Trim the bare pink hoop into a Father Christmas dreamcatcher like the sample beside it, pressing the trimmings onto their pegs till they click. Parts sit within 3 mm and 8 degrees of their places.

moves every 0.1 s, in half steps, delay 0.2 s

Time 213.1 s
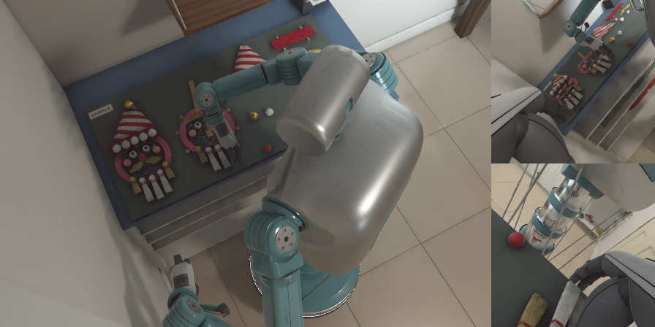C567 R476878425501600500545499411084t515496624i524595626m506596625e527814462 L456819304500600500529500404096t515512623i521394624m504394625e515810259

R500510500
R500506500
hold
hold
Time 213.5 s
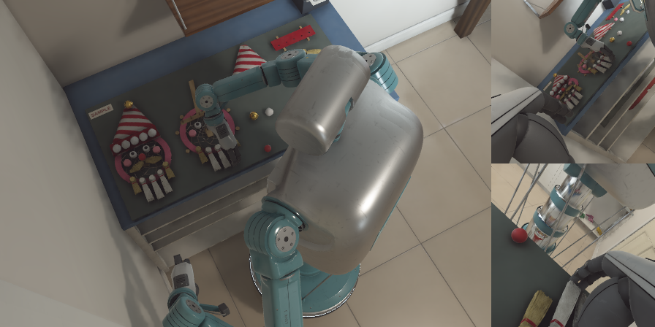C567 R476881425501600500545499411084t515496624i523596625m506596625e527815461 L456819304500600500529500404096t515512623i521394624m504394625e515810259

Rt500506501i500496501m500497500
Rt500502500i500499500m500499500
Rt500499500i500501500m500501500
Rt500499500m500501500
Rt500498500i500502500m500502500
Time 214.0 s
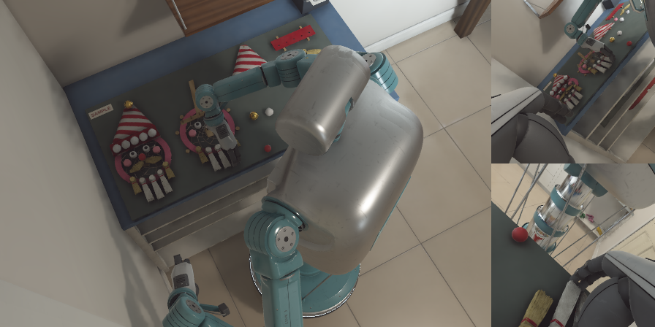C567 R476881425501600500545499411085t515496624i523596625m506596625e527815460 L456819304500600500529500404096t515512623i521394624m504394625e515810259

Rt500498500i500503500m500503500
Rt500495500i500507500m500506500
Ri500504500m500506500
Ri500503500
